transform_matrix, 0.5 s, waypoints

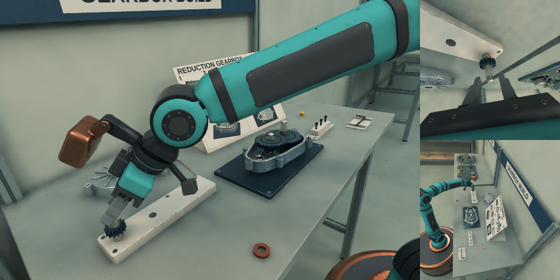R 568 500 91, 47 46 -75, -70 71 0, 38. Camera 181 633 382, 62 -66 -42, -75 -65 -8
matrix: -0.535 -0.700 0.473 0.568 -0.525 0.714 0.463 0.500 -0.662 0.000 -0.749 0.091; gripper: 0.038

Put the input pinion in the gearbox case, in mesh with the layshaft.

matrix: -0.535 -0.700 0.473 0.572 -0.525 0.714 0.463 0.504 -0.662 -0.001 -0.749 0.075
